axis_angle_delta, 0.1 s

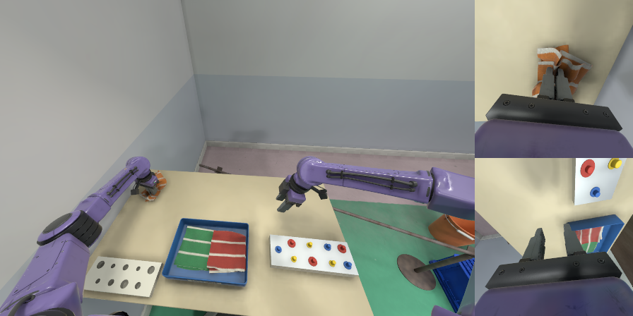R 460 -149 978, 1 25 -97, -100 3 0, 39. L 589 480 820, 2 7 -100, 19 98 7, 8. Base. Head 3 44. Camera 131 3 1536, 72 4 -69, 5 -100 0

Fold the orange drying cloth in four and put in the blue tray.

right position: 0.1 0.1 0.0; rotation: -0.58 0.81 -0.03 0.1
left position: -0.1 0.0 -0.3; rotation: -0.60 0.72 -0.34 0.3; gripper: 0.8
base: 0.0 0.0 0.0
